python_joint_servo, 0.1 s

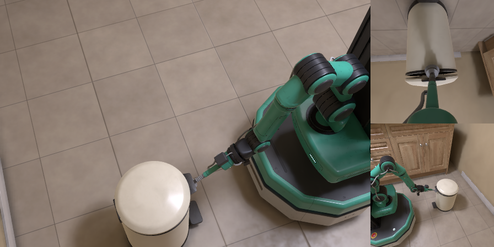R joints -5 3 43 117 0 -42 0, 567 47 348, 86 8 -50, -9 100 0, 40. Torso joints 92. Camera 779 581 1823, -16 -45 -88, -94 33 0
arm.servo_j([-0.091, 0.045, 0.748, 2.044, 0.001, -0.738, 0.003])
arm.gripper.move(0.040)
torso.move(0.092)

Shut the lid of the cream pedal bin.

arm.servo_j([-0.095, 0.054, 0.760, 2.044, 0.008, -0.759, 0.000])
